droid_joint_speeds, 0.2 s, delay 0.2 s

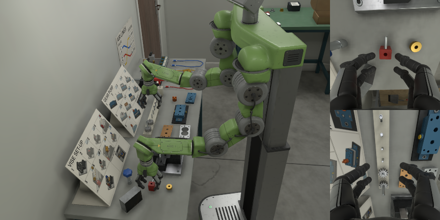R joints 26 -16 77 42 134 128 -57, 463 -380 132, 0 1 -100, -97 25 0, 68, tips 19 -42 147, 18 42 147, -18 42 147, -18 -42 147. L joints -4 -5 45 59 42 -123 28, 510 170 56, 0 0 -100, -95 31 0, 44, tips 18 30 147, 18 -30 147, -18 -30 147, -18 30 147. Torso joints 832. Base. Camera 448 1146 1196, -3 -81 -59, -99 9 -7

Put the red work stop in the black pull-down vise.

[0.00, 0.00, 0.00, 0.00, 0.00, 0.00, 0.00, 0.44, 0.000, 0.000, 0.000, 0.000, 0.000, 0.000, 0.000, 0.000, 0.000, 0.000, 0.000, 0.000, 0.00, 0.03, -0.09, -0.03, -0.07, 0.13, -0.07, 0.66, 0.000, 0.000, 0.000, 0.000, 0.000, 0.000, 0.000, 0.000, 0.000, 0.000, 0.000, 0.000, 0.000, 0.000, 0.000, 0.00]
